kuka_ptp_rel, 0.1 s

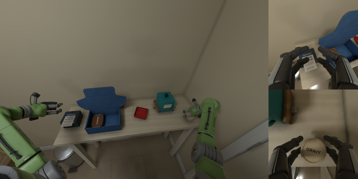R joints 29 23 30 53 48 -104 85, 640 -438 49, 40 7 -91, 18 -98 0, 56, tips 18 -35 147, 18 37 147, -18 39 147, -18 -38 147. L joints 56 -7 73 62 88 -123 87, 503 501 262, 75 -13 -64, -17 -98 0, 24, tips 18 20 146, 18 -20 146, -18 -19 146, -18 20 146. Torso joints 757. Base. Camera 120 2 734, 77 3 -64, 4 -100 0

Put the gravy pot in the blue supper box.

R: PTP_REL {A1 -1.31, A2 -4.26, A3 3.59, A4 3.23, A5 1.14, A6 -3.12, A7 3.41}
R: GRIP(52.7)
R: SET_middle({middle_x 0.0, middle_y -2.2, middle_z -0.6})
R: SET_ring({ring_x 0.0, ring_y 1.9, ring_z 0.2})
L: PTP_REL {A1 -0.04, A2 0.01, A3 -0.02, A4 0.00, A5 -0.05, A6 0.02, A7 0.00}
L: GRIP(23.9)
